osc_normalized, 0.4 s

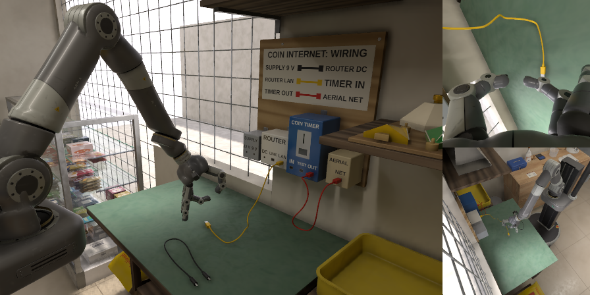R 638 -91 917, 41 -40 -82, -59 57 -57, 26, tips 0 -26 158, 30 124 157, 0 24 160, -30 125 157. Camera -170 -693 1384, 79 55 -27, 58 -82 0

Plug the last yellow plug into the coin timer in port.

[-0.016, 0.032, -0.066, 0.340, 0.092, 0.143, 0.66, 0.000, 0.000, 0.000, 0.000, 0.000, 0.000, 0.000, 0.000, 0.000, 0.000, 0.000, 0.000]
